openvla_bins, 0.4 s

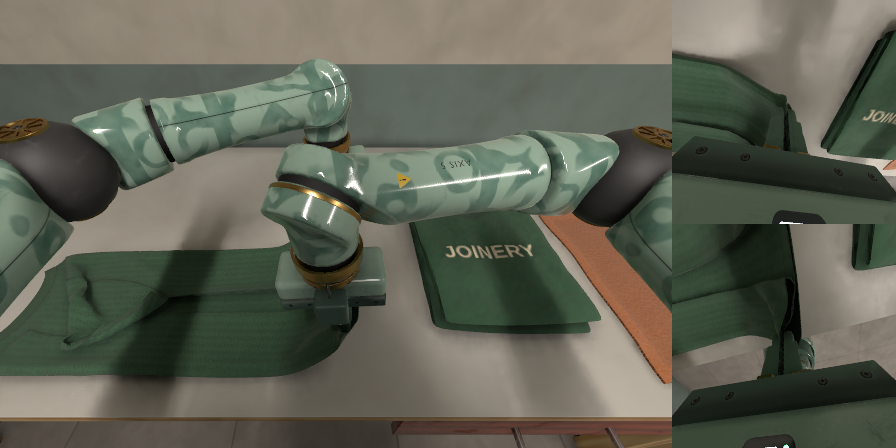R 5 127 376, 10 71 70, 100 -6 -7, 3. L 1 -22 521, 10 70 71, 99 -8 -6, 4. Base. Head 0 45. Camera 1291, 0 -71 -71

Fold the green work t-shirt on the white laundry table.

97 99 97 128 135 121 4 97 98 96 128 135 121 0 128 128 128 128 128
